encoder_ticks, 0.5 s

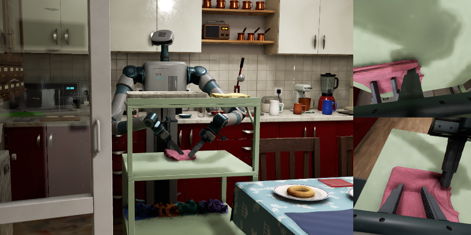R joints 35 23 -44 97 -110 76 -44, 569 6 826, 0 67 -74, 100 0 0, 50. L joints 48 28 -55 80 85 -66 123, 661 45 827, 3 -67 -74, 100 0 3, 0. Torso joints 750. Base. Camera 2793 -467 1301, -97 20 -12, 20 98 1
2444,2310,1551,3156,796,2911,1543,50,2598,2363,1417,2961,3016,1293,3452,0,750,0,0,2048

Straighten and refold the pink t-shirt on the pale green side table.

2442,2311,1550,3154,797,2911,1541,50,2608,2353,1421,2926,3025,1287,3427,0,750,0,0,2048
